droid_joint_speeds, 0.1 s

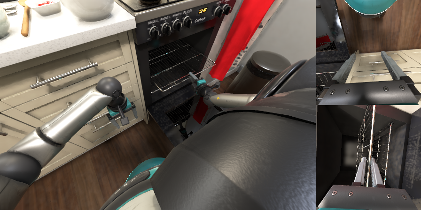R joints -15 58 -24 81 -76 -34 50, 406 -500 283, 91 -33 -24, -26 0 -97, 14. L joints 49 11 -75 94 50 -97 75, 337 -44 293, 0 0 -100, 0 100 0, 80. Torso joints 22. Head -33 57. Camera 69 -39 784, 45 -30 -84, -55 -84 0

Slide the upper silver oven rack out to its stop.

[-0.78, 0.25, 0.14, 0.32, -0.16, -0.49, 0.39, 1.00, 0.00, 0.00, 0.00, -0.01, 0.00, 0.00, 0.00, 0.00, 0.000, 0.00, 0.00]
